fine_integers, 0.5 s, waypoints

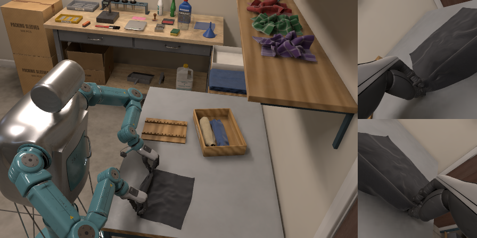R 433 -93 829, 7 0 -100, 100 0 7, 0, tips 15 34 125, 23 49 125, 3 49 126. L 434 152 829, 7 0 -100, -100 -1 -7, 0, tips 13 -37 125, 20 -51 126, 4 -48 126. Base. Camera 642 -938 1960, -7 80 -59, 99 13 6
43326,-9277,82906,21801,21878,757,15,1469,3397,12521,2338,4878,12513,317,4945,12640,43389,15241,82909,-21902,21757,-748,0,1330,-3730,12545,2029,-5147,12584,400,-4836,12638,0,0,0

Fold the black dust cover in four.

42989,-9248,81533,21799,21881,797,0,1697,5792,11650,1961,3608,11921,466,4010,12133,43220,15196,81511,-21901,21774,-756,0,1734,-6133,11658,1931,-3747,12056,466,-3981,12215,5,16,0
